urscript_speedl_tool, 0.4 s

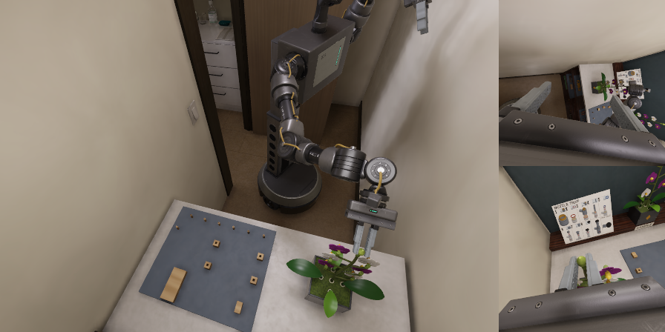R 251 633 192, -27 55 -79, -94 0 33, 16. L 530 365 800, 17 77 -62, -58 -43 -69, 110. Base. Camera 1096, -5 80 60, 100 6 0

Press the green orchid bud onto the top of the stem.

speedl(in_tool([-0.009, -0.001, 0.007, 0.02, -0.07, -0.01]), a=5) # right
rq_move(255) # right
speedl(in_tool([0.000, 0.000, 0.000, 0.00, 0.00, 0.00]), a=5) # left
rq_move(0) # left
set_base([0.000, 0.000, 0.000])
